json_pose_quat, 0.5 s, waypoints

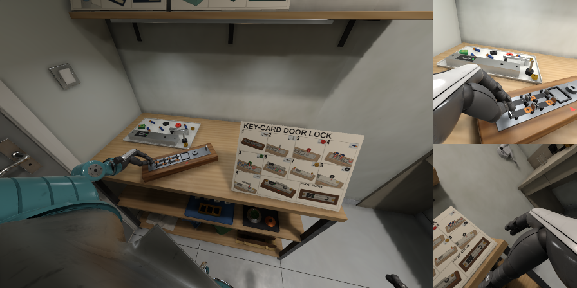R 372 -255 902, 60 79 -9, 79 -61 -1, 96, tips 15 -12 123, 21 106 124, 4 106 125. L 302 538 896, 59 -42 -69, -59 -81 -1, 0, tips 11 -51 119, 20 -42 121, 9 -56 128. Base. Head 36 42. Camera 128 48 1394, 60 44 -67, 59 -81 0
{"right": {"position": [0.372, -0.255, 0.902], "rotation": [0.302, -0.662, -0.324, -0.604], "gripper": 0.096, "thumb": [0.015, -0.012, 0.123], "index": [0.021, 0.106, 0.124], "middle": [0.004, 0.106, 0.125]}, "left": {"position": [0.302, 0.538, 0.896], "rotation": [0.119, 0.874, -0.285, 0.374], "gripper": 0.000, "thumb": [0.011, -0.051, 0.119], "index": [0.020, -0.042, 0.121], "middle": [0.009, -0.056, 0.128]}, "base": [0.000, 0.000, 0.000], "head": [0.626, 0.734]}

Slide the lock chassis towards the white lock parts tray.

{"right": {"position": [0.371, -0.254, 0.902], "rotation": [0.302, -0.662, -0.325, -0.604]}, "left": {"position": [0.263, 0.581, 0.893], "rotation": [0.119, 0.877, -0.280, 0.371], "thumb": [0.020, -0.073, 0.106], "index": [0.019, -0.031, 0.113], "middle": [0.005, -0.038, 0.118]}, "head": [0.623, 0.734]}
